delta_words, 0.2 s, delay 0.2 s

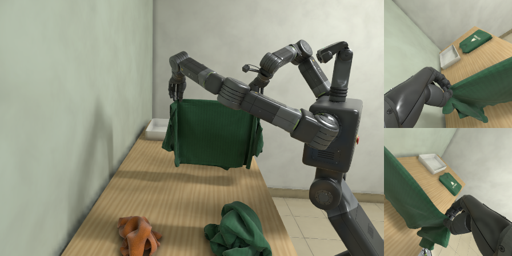R 297 270 1328, 0 100 0, -19 0 98, 0, tips 15 43 123, 18 58 126, 4 57 125, -13 51 122, -28 53 109. L -43 271 1349, -1 100 8, 9 8 -99, 0, tips 16 -45 121, 20 -60 125, 5 -58 125, -13 -53 122, -28 -54 110. Base. Camera 678, 1 29 96, 100 -5 0

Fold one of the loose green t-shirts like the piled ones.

R right 0t505532481i501477490m500490495r500500500l500500500 L right 0t503472484i500521492m500511495r500500500l500500500 B500500500
